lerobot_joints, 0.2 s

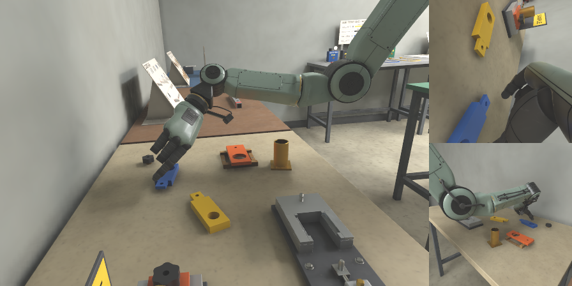R joints -6 25 74 44 -68 -113, 737 198 56, 63 11 -76, -16 99 1, 63, tips 20 0 149, 20 112 150, 8 53 90, -14 48 80. Torso joints 704. Camera 461 799 351, 21 -91 -35, -98 -20 -6
{"j1.pos": -5.6, "j2.pos": 24.8, "j3.pos": 74.3, "j4.pos": 43.7, "j5.pos": -68.0, "j6.pos": -112.5, "grip.pos": 55, "thumb_x.pos": 19.8, "thumb_y.pos": 0.1, "thumb_z.pos": 148.7, "index_x.pos": 19.9, "index_y.pos": 112.1, "index_z.pos": 150.0, "middle_x.pos": 7.8, "middle_y.pos": 52.6, "middle_z.pos": 89.7, "ring_x.pos": -13.5, "ring_y.pos": 48.5, "ring_z.pos": 79.7, "t1.pos": 704.4}

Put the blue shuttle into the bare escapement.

{"j1.pos": -5.6, "j2.pos": 24.9, "j3.pos": 73.8, "j4.pos": 43.8, "j5.pos": -67.8, "j6.pos": -112.8, "grip.pos": 55, "thumb_x.pos": 19.8, "thumb_y.pos": 0.0, "thumb_z.pos": 148.7, "index_x.pos": 19.9, "index_y.pos": 112.3, "index_z.pos": 150.0, "middle_x.pos": 7.8, "middle_y.pos": 52.6, "middle_z.pos": 89.8, "ring_x.pos": -13.5, "ring_y.pos": 48.0, "ring_z.pos": 79.9, "t1.pos": 705.0}
